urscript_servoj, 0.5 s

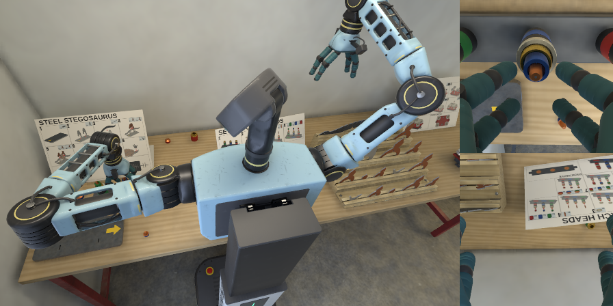R joints 7 139 25 86 143 -115 -72, 328 -341 532, 0 0 -100, 0 100 0, 112, tips 19 -66 131, 19 66 131, -19 66 131, -19 -66 131. L joints 71 110 -80 131 -91 80 -68, 297 422 137, 0 0 -100, 0 -100 0, 31, tips 19 23 131, 19 -23 131, -19 -23 131, -19 23 131. Torso joints 778. Base. Camera -317 171 922, 65 -18 -74, -21 -98 5
servoj([0.1235, 2.4274, 0.4306, 1.5095, 2.5034, -2.0142, -1.2621]) # right
rq_move(0) # right
set_thumb([0.019, -0.066, 0.131]) # right
set_index([0.019, 0.066, 0.131]) # right
set_middle([-0.019, 0.066, 0.131]) # right
set_ring([-0.019, -0.066, 0.131]) # right
servoj([1.2474, 1.9205, -1.4036, 2.2842, -1.5824, 1.3982, -1.1939]) # left
rq_move(185) # left
set_thumb([0.019, 0.023, 0.131]) # left
set_index([0.019, -0.023, 0.131]) # left
set_middle([-0.019, -0.023, 0.131]) # left
set_ring([-0.019, 0.023, 0.131]) # left
set_torso([0.778])
set_base([0.000, 0.000, 0.0000])

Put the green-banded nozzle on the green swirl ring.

servoj([0.1220, 2.4279, 0.4308, 1.5084, 2.5033, -2.0138, -1.2627]) # right
servoj([1.2812, 1.7016, -1.2335, 2.3503, -1.5056, 1.5839, -0.9579]) # left
rq_move(177) # left
set_thumb([0.019, 0.025, 0.131]) # left
set_index([0.019, -0.025, 0.131]) # left
set_middle([-0.019, -0.025, 0.131]) # left
set_ring([-0.019, 0.026, 0.131]) # left
set_base([0.000, 0.000, -0.0001])
